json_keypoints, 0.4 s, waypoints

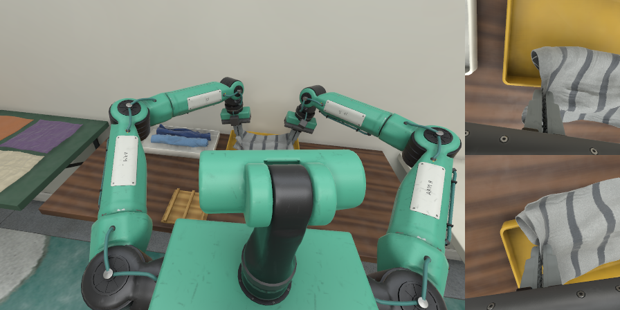R 699 -151 141, 5 18 -98, 6 98 19, 4. L 713 59 143, 3 -19 -98, -9 -98 19, 3. Base. Camera -122 49 698, 78 3 -62, 7 -100 4
{"right": {"points": [692.2, -173.1, 258.7, 697.9, -162.6, 138.7, 699.3, -139.4, 143.2]}, "left": {"points": [708.8, 81.9, 260.9, 711.5, 47.4, 145.4, 713.5, 69.8, 141.0]}, "base": [0.0, 0.0, 0.000]}

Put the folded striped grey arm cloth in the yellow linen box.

{"right": {"points": [768.1, -172.3, 242.6, 770.7, -165.0, 122.5, 772.0, -145.2, 125.3]}, "left": {"points": [783.6, 71.0, 245.6, 784.5, 41.0, 128.9, 786.1, 63.3, 125.4]}, "base": [-0.1, 0.1, 0.000]}
